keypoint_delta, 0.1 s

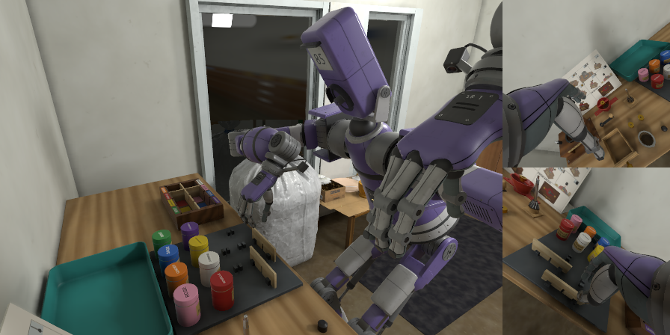R 7 431 708, 0 100 0, -85 0 -53, 24, tips 15 27 124, 21 66 125, 4 67 125, -13 66 121. L 176 169 270, 0 100 0, 93 0 37, 96, tips 15 12 123, 21 -106 124, 4 -106 125, -13 -107 122. Base. Camera 528, -1 36 93, 100 3 0

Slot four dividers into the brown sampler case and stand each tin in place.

R502515496496500499504500503t500500500i500499500m500500500r500500500 L500500500 B500500500
